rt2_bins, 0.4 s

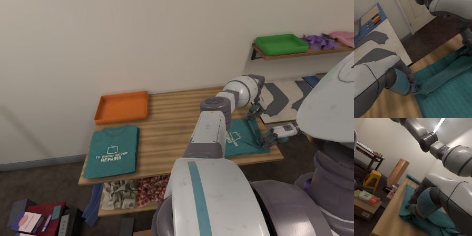R 538 -254 822, 0 55 -83, -1 83 55, 0, tips 21 44 153, 30 62 155, 5 61 154. L 760 -256 819, 0 38 -92, 0 92 38, 0, tips 23 -50 154, 31 -68 155, 8 -65 155. Base. Camera -22 224 1660, 71 -2 -71, -9 -99 -6

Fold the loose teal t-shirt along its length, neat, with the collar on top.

0 128 127 131 128 128 128 198 125 89 141 129 168 140 127 155 134 128 128 131 129 127 128 198 124 175 143 129 95 137 127 103 133 128 128 128
